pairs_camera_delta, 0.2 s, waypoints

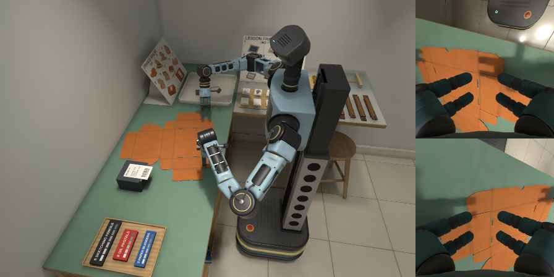R -10 -157 1556, 4 95 31, 1 31 -95, 35, tips 19 -25 109, 19 26 110, -19 26 110, -19 -26 110. L 1 78 1307, 2 37 93, 4 93 -37, 35, tips 19 26 110, 19 -26 110, -19 -26 110, -19 26 110. Base. Camera 1027, -3 -73 -68

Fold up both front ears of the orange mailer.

R: position x=+2 y=+11 z=+11 rotation rx=+0.1 ry=+0.0 rz=+0.1 grip=-9 thumb thumb_x=+0 thumb_y=+4 thumb_z=-2 index index_x=+0 index_y=-7 index_z=-3 middle middle_x=+0 middle_y=-7 middle_z=-3 ring ring_x=+0 ring_y=+7 ring_z=-3 | L: position x=+0 y=+12 z=+10 rotation rx=+0.0 ry=-0.1 rz=+0.0 grip=-3 thumb thumb_x=+0 thumb_y=-1 thumb_z=-1 index index_x=+0 index_y=+1 index_z=-1 middle middle_x=+0 middle_y=+1 middle_z=-1 ring ring_x=+0 ring_y=-1 ring_z=-1 | base forward=+0 left=+0 turn_left=+0.0
